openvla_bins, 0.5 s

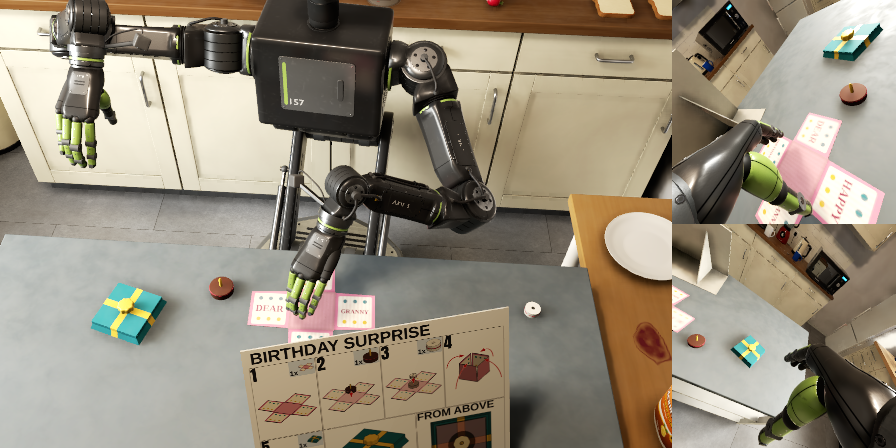R -439 -157 1325, -1 65 76, -17 75 -64, 96, tips 15 -12 123, 21 106 124, 4 106 125, -13 107 122, -28 104 102. L -50 119 1373, 1 64 77, 56 -64 52, 96, tips 20 9 124, 21 -106 124, 4 -107 125, -13 -110 121, -29 -105 102. Base. Camera 2030, 1 -65 -76

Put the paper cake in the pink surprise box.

128 128 128 128 128 128 255 128 128 128 128 128 128 128 128 128 128 128 128 128 128 128 143 135 124 134 127 121 179 126 111 129 128 142 129 128 142 128 128 140 128 129 136 133 128 128 128
